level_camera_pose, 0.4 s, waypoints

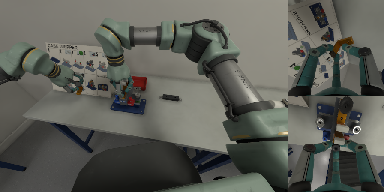R -101 344 356, 0 100 0, 86 0 -50, 24, tips 0 -20 146, 18 9 146, -17 10 146. L -356 356 429, -3 85 53, 5 53 -85, 24, tips 0 26 147, 16 -7 148, -16 -7 148. Base. Camera 504, 0 72 69, 100 0 0
R475586339500600500586500450024t500500500i500500500m500500500 L411589357497585553505553415024t500500500i500500500m500500500 B500500500

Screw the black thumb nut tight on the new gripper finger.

R475586339499600500597500476026t500499500i501501500m499501500 L411589357497585553505553415010i492501497m508501497
